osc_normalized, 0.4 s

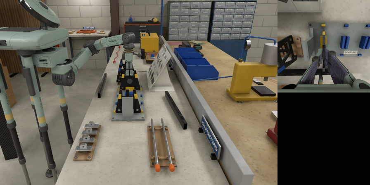R 622 200 150, 0 -1 -100, 17 -99 1, 5. Base. Camera 926 -1203 643, -15 90 -41, 99 16 -1

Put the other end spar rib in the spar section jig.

[0.000, 0.000, -0.029, 0.000, 0.001, -0.014, 0.74, 0.000, 0.000, 0.000]
